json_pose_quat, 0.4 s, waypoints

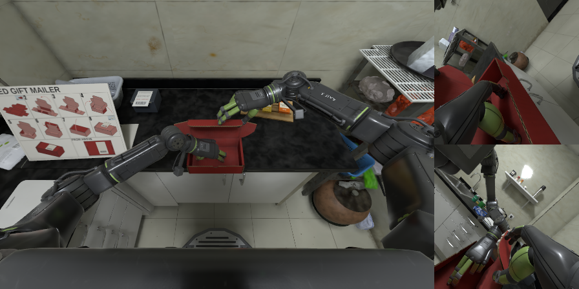R 475 -47 999, -6 55 -83, -29 79 55, 71, tips 16 5 125, 24 93 125, 6 88 126, -10 40 64, -21 39 58. L 438 29 810, 25 -2 -97, 1 100 -2, 86, tips 13 5 125, 22 -99 126, 7 -93 125, -10 -40 63, -21 -39 56. Base. Head 0 55. Camera 91 -1 1413, 57 0 -82, 0 -100 0
{"right": {"position": [0.475, -0.047, 0.999], "rotation": [0.016, -0.147, 0.945, 0.291], "gripper": 0.071, "thumb": [0.016, 0.005, 0.125], "index": [0.024, 0.093, 0.125], "middle": [0.006, 0.088, 0.126], "ring": [-0.010, 0.040, 0.064], "little": [-0.021, 0.039, 0.058]}, "left": {"position": [0.438, 0.029, 0.810], "rotation": [0.124, 0.004, 0.992, -0.012], "gripper": 0.086, "thumb": [0.013, 0.005, 0.125], "index": [0.022, -0.099, 0.126], "middle": [0.007, -0.093, 0.125], "ring": [-0.010, -0.040, 0.063], "little": [-0.021, -0.039, 0.056]}, "base": [0.000, 0.000, 0.000], "head": [0.002, 0.960]}

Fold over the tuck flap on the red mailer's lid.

{"right": {"position": [0.472, -0.047, 0.987], "rotation": [0.074, -0.188, 0.956, 0.215], "gripper": 0.069, "thumb": [0.015, 0.004, 0.125], "index": [0.024, 0.088, 0.125], "middle": [0.006, 0.089, 0.126], "ring": [-0.010, 0.040, 0.061], "little": [-0.021, 0.040, 0.055]}, "left": {"position": [0.436, 0.031, 0.797], "rotation": [0.121, 0.007, 0.993, -0.011], "gripper": 0.082, "thumb": [0.015, 0.001, 0.125], "index": [0.024, -0.096, 0.126], "middle": [0.007, -0.097, 0.125], "ring": [-0.010, -0.041, 0.059], "little": [-0.021, -0.040, 0.053]}, "base": [0.000, 0.000, -0.001]}
